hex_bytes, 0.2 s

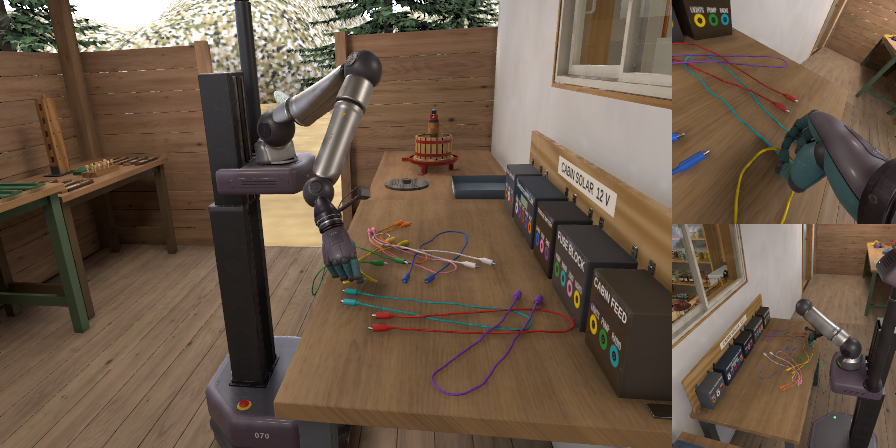R 33 476 998, 34 94 2, 5 0 -100, 0, tips 18 40 106, 19 54 107, 6 44 63, -10 42 57, -22 41 52. Base. Camera 1309, -2 32 95, 100 5 0

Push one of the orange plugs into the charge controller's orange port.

8747568758847FA68CFFF800800800800800800800800800800800800800800800800800800
